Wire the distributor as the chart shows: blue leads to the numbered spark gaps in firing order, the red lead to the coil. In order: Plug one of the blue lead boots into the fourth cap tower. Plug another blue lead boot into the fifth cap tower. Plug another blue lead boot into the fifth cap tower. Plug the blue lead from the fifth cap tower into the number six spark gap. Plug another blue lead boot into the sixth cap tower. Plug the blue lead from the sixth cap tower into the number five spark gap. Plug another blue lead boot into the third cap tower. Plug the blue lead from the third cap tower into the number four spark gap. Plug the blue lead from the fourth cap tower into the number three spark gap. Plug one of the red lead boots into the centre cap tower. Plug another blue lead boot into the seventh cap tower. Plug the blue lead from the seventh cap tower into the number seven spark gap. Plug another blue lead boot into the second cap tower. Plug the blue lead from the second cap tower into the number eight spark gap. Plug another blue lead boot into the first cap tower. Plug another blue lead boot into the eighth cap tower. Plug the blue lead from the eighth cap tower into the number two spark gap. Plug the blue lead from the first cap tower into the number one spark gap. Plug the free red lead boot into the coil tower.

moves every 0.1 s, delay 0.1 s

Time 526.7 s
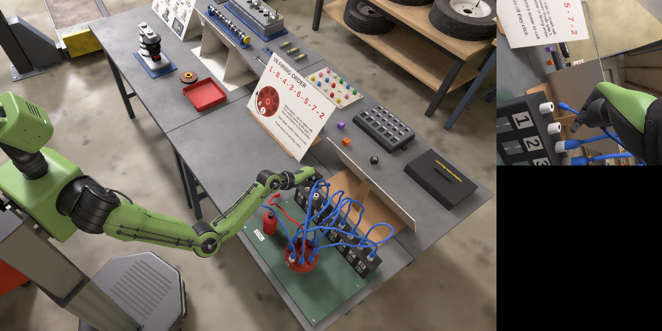C554 R564778425567571478558468575000t507557620i521526613m506549572r490540561e466764368

Ri503486488m500499497
Ri503487489r500501497
Rm500498497r500501498
Ri504485487
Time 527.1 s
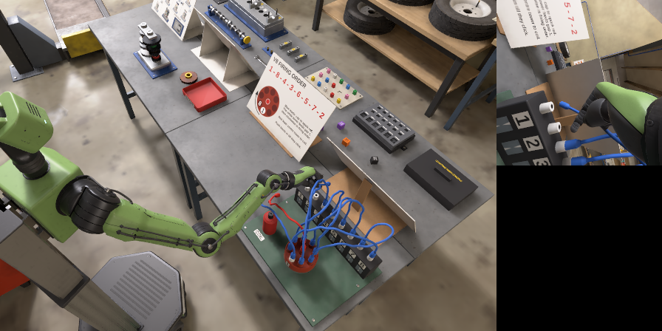C554 R564778425567571478558468575000t507559619i521527614m506551571r490541557e466764368

Rr500501499
Rr500501499
Rr500501499
hold
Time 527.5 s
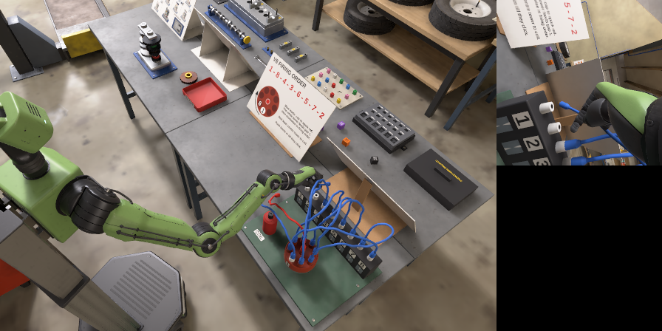C554 R564778425567571478558468575000t507559619i521527614m506551571r490542556e466764368

hold
hold
hold
hold
hold
Ri503486488
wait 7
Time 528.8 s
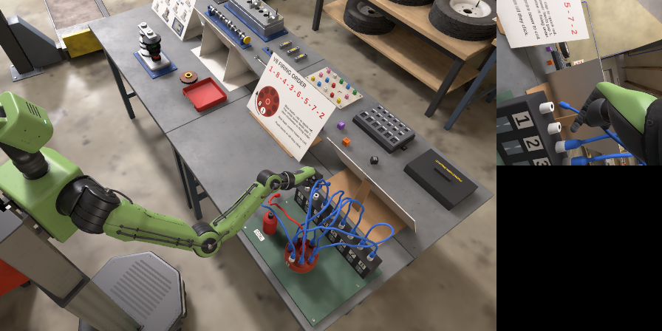C554 R564778425567571478558468575000t507559619i521527614m506552571r490543556e466764368

hold
hold
hold
hold
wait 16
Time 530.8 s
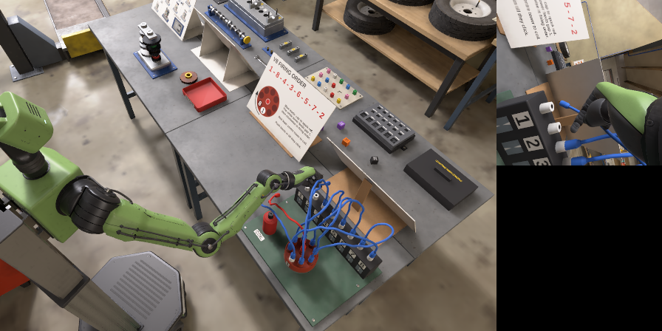C554 R564778425567571478558468575000t507560618i521526613m506552571r490543556e466764368

hold
hold
Rt512527483
hold
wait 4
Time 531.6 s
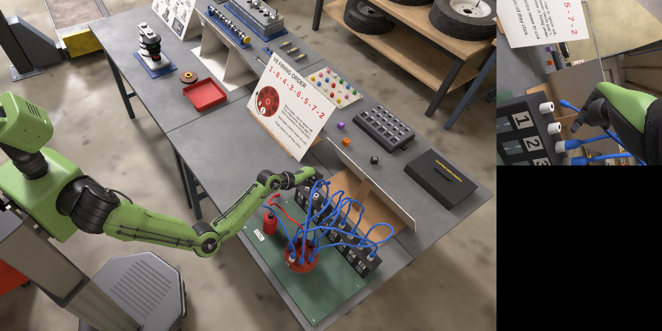C554 R564778425567571478558468575000t508560618i521526613m506552571r490543556e466764368

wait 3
Ri503488489
hold
Ri503488490
hold
Rt511525484
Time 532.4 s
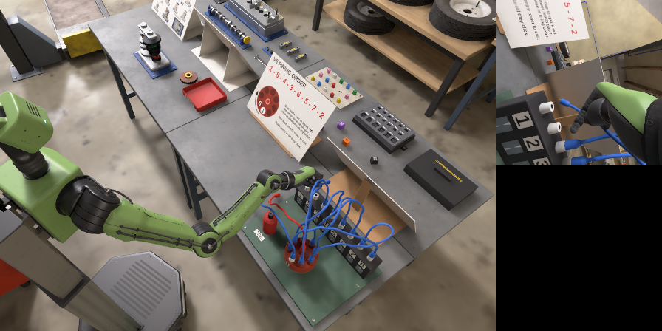C554 R564778425567571478558468575000t508561618i521526613m506552571r490543556e466764368

Ri503486488
hold
hold
hold
hold
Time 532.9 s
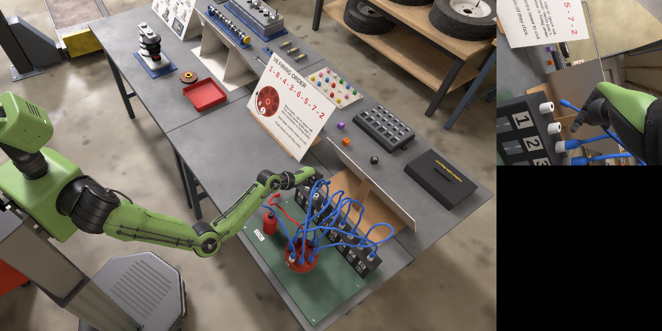C554 R564778425567571478558468575000t508561618i521527614m506552571r490543556e466764368

Rt512526483
hold
hold
hold
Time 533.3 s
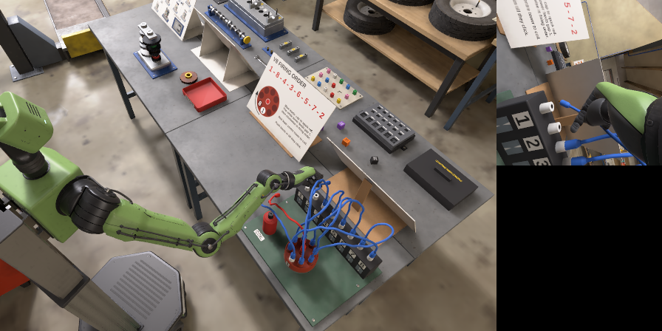C554 R564778425567571478558468575000t507561618i521527614m506552571r490543556e466764368

hold
hold
hold
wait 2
Rt512525484
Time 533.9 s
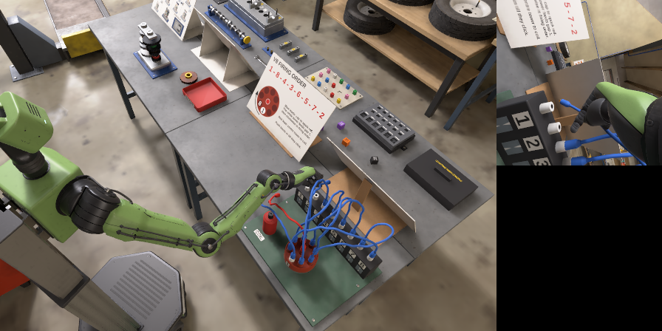C554 R564778425567571478558468575000t508562618i521526613m506552571r490543556e466764368

hold
hold
hold
Rt511525484
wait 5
Ri503488489
hold
Ri503488490
